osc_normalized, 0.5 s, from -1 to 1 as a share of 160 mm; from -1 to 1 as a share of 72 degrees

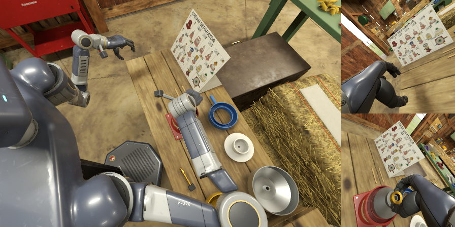R 473 -54 230, -1 0 -100, 90 44 -1, 29, tips 16 25 124, 24 69 125, 6 70 125, -10 43 56, -22 42 51. L 422 398 217, 26 0 -96, -96 -1 -26, 60, tips 15 -9 124, 23 -84 126, 7 -84 125, -10 -40 66, -21 -39 59. Base. Camera 229 -263 864, 23 32 -92, 80 -60 -1

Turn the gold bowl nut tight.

[0.003, -0.001, 0.003, 0.001, -0.004, -0.769, 0.71, 0.000, 0.000, 0.000, 0.000, 0.000, 0.000, 0.000, 0.000, 0.000, 0.000, 0.000, 0.000, 0.000, 0.000, 0.000, 0.000, 0.000, 0.000, 0.000, 0.000, 0.000, -0.26, 0.000, 0.000, 0.000, 0.000, 0.000, 0.000, 0.000, 0.000, 0.000, 0.000, 0.000, 0.000, 0.000, 0.000, 0.000, 0.000, 0.000, 0.000]
